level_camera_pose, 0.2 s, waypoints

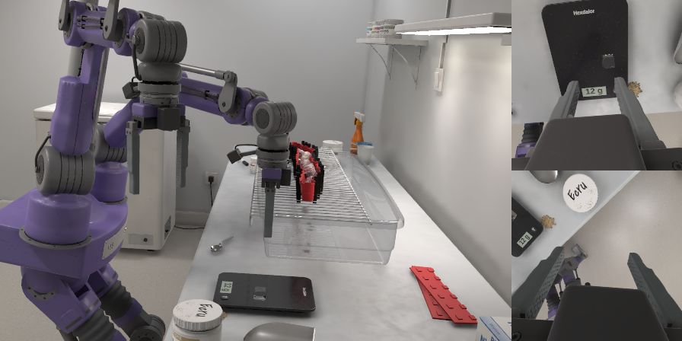R -154 249 930, 0 100 0, -76 0 -65, 80. L 48 391 1143, 0 100 0, -4 0 -100, 44. Camera 561, 1 23 97, 100 -6 0
R461562483500600500424500435080 L512598536500600500496500400044

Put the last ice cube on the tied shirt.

L511608531500600500496500400047
